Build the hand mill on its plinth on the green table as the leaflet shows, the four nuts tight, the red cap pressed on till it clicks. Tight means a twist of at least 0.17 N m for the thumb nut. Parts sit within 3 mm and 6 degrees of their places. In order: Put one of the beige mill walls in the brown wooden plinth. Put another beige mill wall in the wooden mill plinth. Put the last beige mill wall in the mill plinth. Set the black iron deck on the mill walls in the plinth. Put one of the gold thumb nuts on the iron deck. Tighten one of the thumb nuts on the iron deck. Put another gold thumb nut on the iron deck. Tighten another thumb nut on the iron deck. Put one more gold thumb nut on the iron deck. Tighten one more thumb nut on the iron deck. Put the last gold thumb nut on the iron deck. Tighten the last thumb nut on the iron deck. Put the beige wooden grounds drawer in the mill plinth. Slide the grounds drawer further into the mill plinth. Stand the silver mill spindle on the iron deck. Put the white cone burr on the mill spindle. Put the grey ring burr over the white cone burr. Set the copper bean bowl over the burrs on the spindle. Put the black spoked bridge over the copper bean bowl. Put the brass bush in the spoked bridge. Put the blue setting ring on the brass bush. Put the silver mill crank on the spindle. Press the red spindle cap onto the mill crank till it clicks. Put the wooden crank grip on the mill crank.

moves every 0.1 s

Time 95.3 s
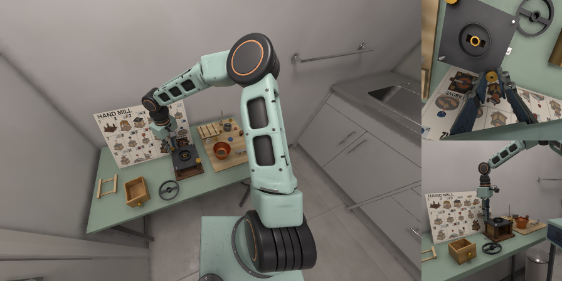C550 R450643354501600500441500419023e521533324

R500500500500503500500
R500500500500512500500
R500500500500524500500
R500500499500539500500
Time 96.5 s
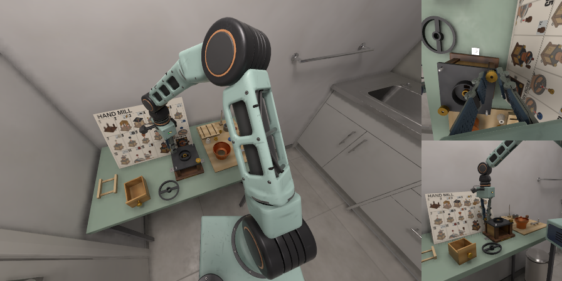C550 R450643354500600500444500583023e508524313

R498500501500556500500
R498500501500555500500
R498500501500555500500
R498500501500555500500
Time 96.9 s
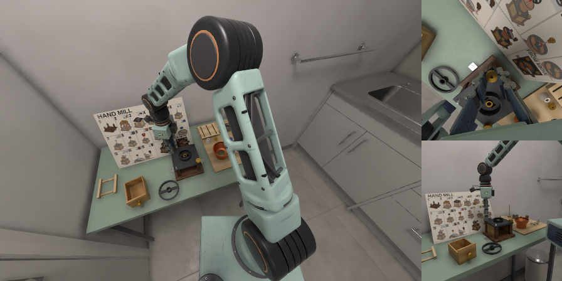C550 R450643355500600500513500599023e503522308

R498500501500556500500
R499500502500556500500
R499500502500556500500
R499500502500555500500
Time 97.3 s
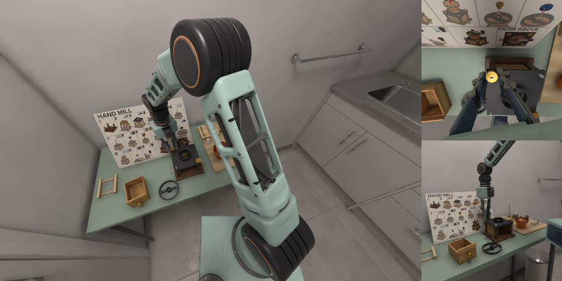C550 R450643355500600500588500548023e497521304

R499500502500556500500
R499499502500556500500
R500499502501556500500
R500499501501555500500
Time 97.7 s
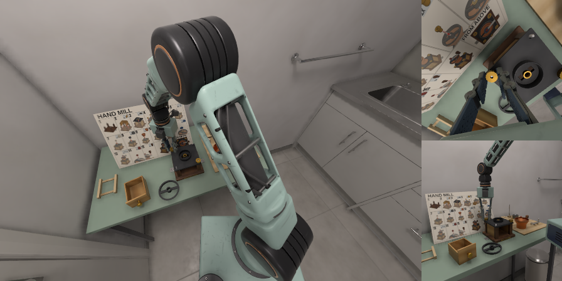C550 R450643355499600500595500467023e492521299

R500499501501555499500
R500499501500556499500
R500499501500557500500
R500499501500556500500
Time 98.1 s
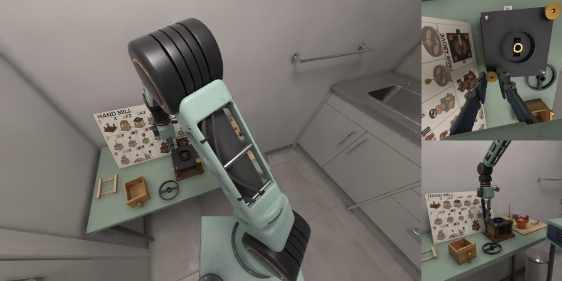C550 R450643355499600500539500408023e487521295

R500499500500556499500
R500499500500556499500
R500499500500556499500
R500499500500555500500
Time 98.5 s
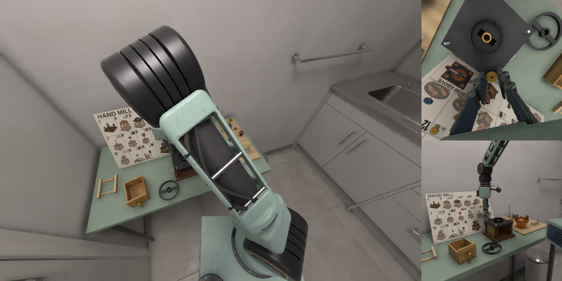C550 R450643355499600500458499409023e481523290

R500499499500553500500
R500499499500545499500
R500499499500532499500e486506489
R500499499500517500500
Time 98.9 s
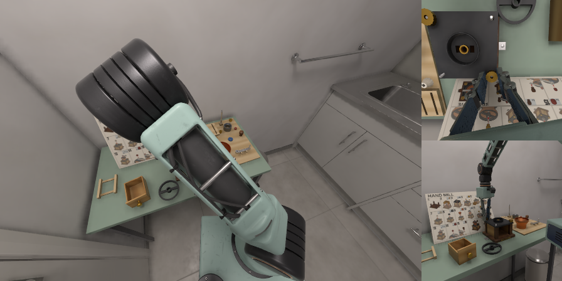C550 R450643354499600500416499445023e476525286

hold
hold
R500499499500500500512
hold
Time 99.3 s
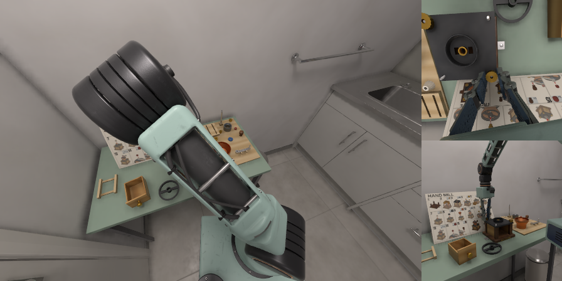C550 R450643354499600500413499450028e475526285

hold
hold
R500501501500498499500
R500500500500489500500
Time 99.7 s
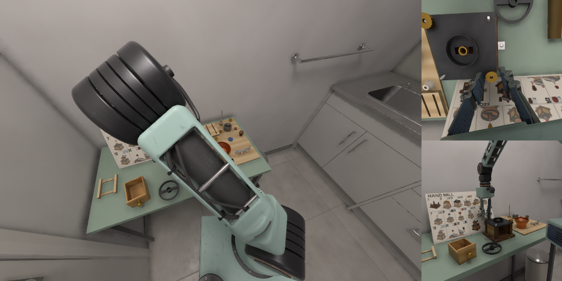C550 R450643355500600500415500447035e475526285

R500500500500477500500
R501500501500463500500
R500500501500451500500
R500500501500446500500
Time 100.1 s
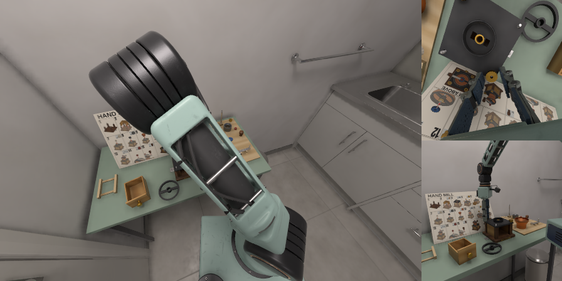C550 R450643355500600500451500413035e479524288

R500500500500444500500
R500500500500444500500
R500499501500445501500
R500500501500444501500
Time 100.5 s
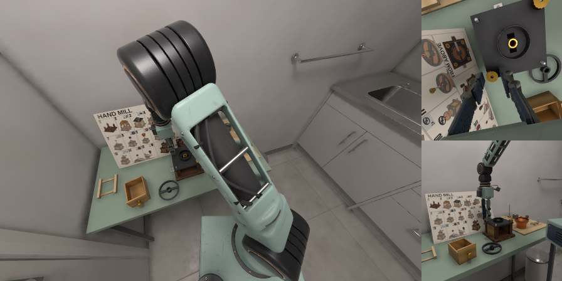C550 R450643355500600501542501409035e484522293

R500500500500445500500
R500500500500445500500
R500500501500444500500
R500500501500444500500
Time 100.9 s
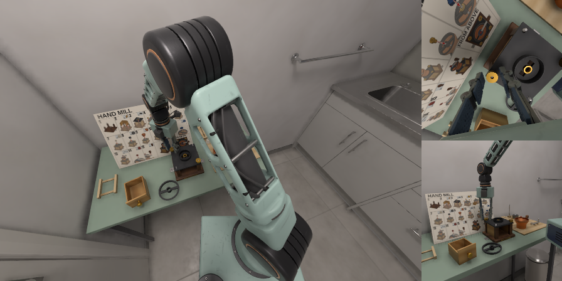C550 R450643355500600501595500470035e490521297

R499500500500445500500
R499500500500445500500
R499500500500445500500
R500500500499444499500
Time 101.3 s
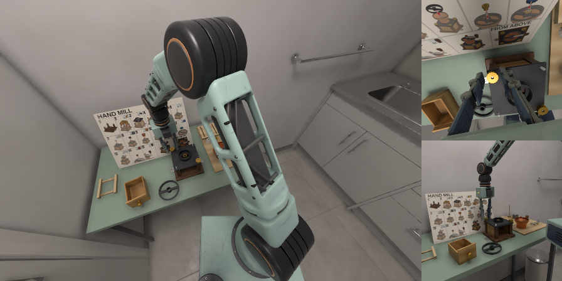C550 R450643355500600501586500551035e496521302

R500500500500444499500
R499501500500445500500
R500500499500445500500
R500500499499445500500e510502508
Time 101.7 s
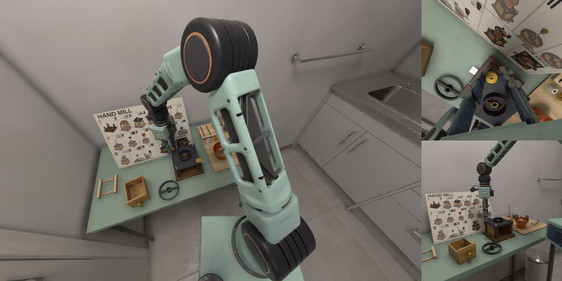C550 R449643355500600501530499595035e501522307

R500500499499444500500
R500500499500445500500
R500500500500445500500
R500500499500444500500
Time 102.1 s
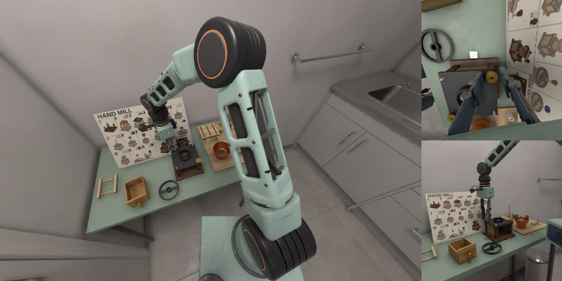C550 R449643354501600500440500580035e505523311

R500501500500444500500
R501500500500445500500
R501500500500444500500
R501500499500444500500
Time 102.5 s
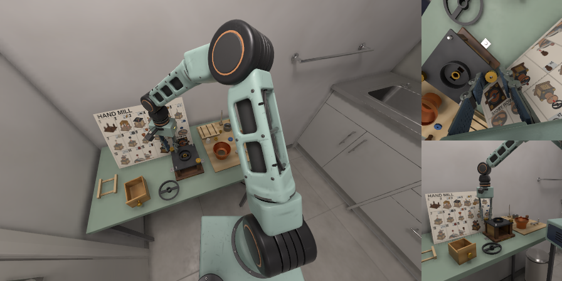C550 R450643354501600501402500520035e511525316

R501501499499445500500
R500501500499444500500
R500500501500446500500
R500500500500455500500
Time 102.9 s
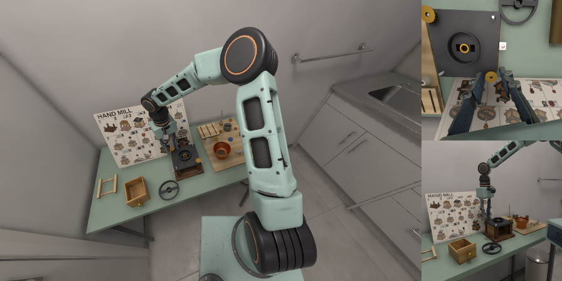C550 R450643354501600500424501435035e517529321

R501500500500468500500
R500500501500484500500
R500500500500495500464
hold
